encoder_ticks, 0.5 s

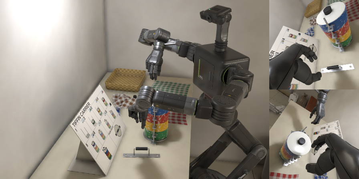R joints 103 47 -69 131 91 -78 43, 337 -75 329, 0 1 -100, 70 71 0, 50, tips 15 14 124, 24 79 125, 6 79 125, -10 40 66, -21 39 59. L joints 92 44 -85 79 120 -74 -58, 513 176 214, 0 0 -100, 1 100 0, 39, tips 15 -20 124, 23 -74 125, 6 -74 125, -10 -40 66, -21 -39 60. Torso joints 301. Base. Camera 901 1257 954, -28 -85 -44, -95 31 0
3224,2582,1258,3541,3078,1159,2538,50,15,14,124,24,79,125,6,79,125,-10,40,66,-21,39,59,3097,2550,1080,2946,3418,1202,1383,39,15,-20,124,23,-74,125,6,-74,125,-10,-40,66,-21,-39,60,301,0,0,2048

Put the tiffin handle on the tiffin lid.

3205,2709,1301,3552,3149,1154,2425,50,15,14,124,24,79,125,6,79,125,-10,40,66,-21,39,59,3027,2482,1085,2891,3423,1142,1187,40,15,-20,124,24,-74,125,6,-74,125,-10,-40,65,-21,-39,59,301,0,0,2048
